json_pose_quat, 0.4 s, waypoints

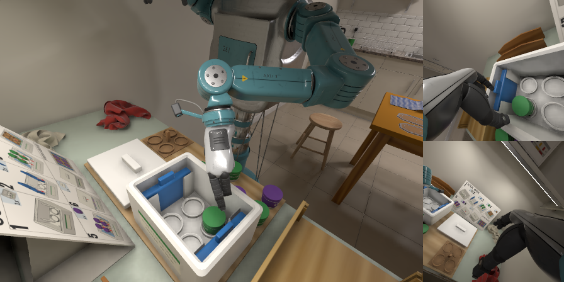R 405 -38 495, 0 0 -100, 100 0 0, 96, tips 15 -12 123, 21 106 124, 4 106 125. L 551 378 178, -14 10 -99, -59 -80 0, 45, tips 15 -5 124, 15 -88 125, 6 -43 74. Camera 764 555 501, -57 -58 -59, -75 66 8
{"right": {"position": [0.405, -0.038, 0.495], "rotation": [0.001, -0.707, -0.707, 0.000], "gripper": 0.096, "thumb": [0.015, -0.012, 0.123], "index": [0.021, 0.106, 0.124], "middle": [0.004, 0.106, 0.125]}, "left": {"position": [0.551, 0.378, 0.178], "rotation": [0.025, -0.947, 0.311, 0.080], "gripper": 0.045, "thumb": [0.015, -0.005, 0.124], "index": [0.015, -0.088, 0.125], "middle": [0.006, -0.043, 0.074]}}

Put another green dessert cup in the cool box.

{"right": {"rotation": [0.000, -0.707, -0.707, 0.000]}, "left": {"position": [0.485, 0.410, 0.215], "rotation": [-0.018, -0.925, 0.377, -0.031], "middle": [0.006, -0.043, 0.073]}}
